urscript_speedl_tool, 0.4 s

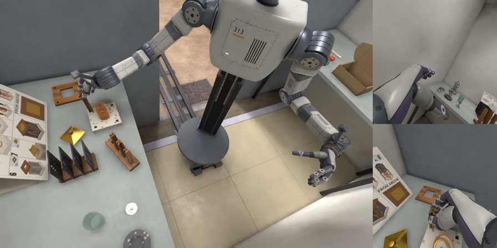R -388 695 549, -48 84 -26, -47 0 88, 13, tips 16 33 124, 21 61 125, 4 60 125, -13 54 122, -28 57 109. L 505 598 221, -98 19 -6, 2 40 92, 96, tips 15 12 123, 21 -106 124, 4 -106 125, -13 -107 122, -28 -104 102. Base. Camera 855, 10 85 52, 99 -12 0

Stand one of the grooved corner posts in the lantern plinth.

speedl(in_tool([0.001, 0.000, -0.002, 0.00, 0.00, 0.00]), a=5) # right
rq_move(216) # right
set_thumb([0.000, -0.047, 0.013]) # right
set_index([0.003, 0.029, 0.009]) # right
set_middle([-0.001, 0.024, 0.008]) # right
set_ring([0.000, 0.006, 0.000]) # right
set_little([0.000, 0.007, 0.000]) # right
speedl(in_tool([0.000, 0.000, 0.000, 0.00, 0.00, 0.00]), a=5) # left
rq_move(0) # left
set_thumb([0.000, 0.000, 0.000]) # left
set_index([0.000, 0.000, 0.000]) # left
set_middle([0.000, 0.000, 0.000]) # left
set_ring([0.000, 0.000, 0.000]) # left
set_little([0.000, 0.000, 0.000]) # left
set_base([0.000, 0.000, 0.000])
